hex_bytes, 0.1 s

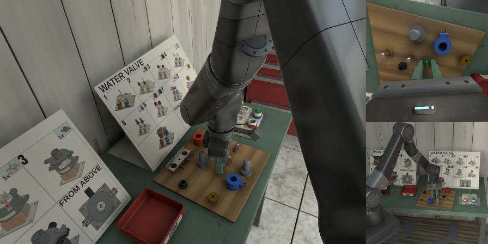R 68 558 496, 0 100 0, -29 0 -96, 20. Camera 596, -4 62 78, 100 7 0

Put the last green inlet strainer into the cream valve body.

80180B80280A7EC7FFFFF
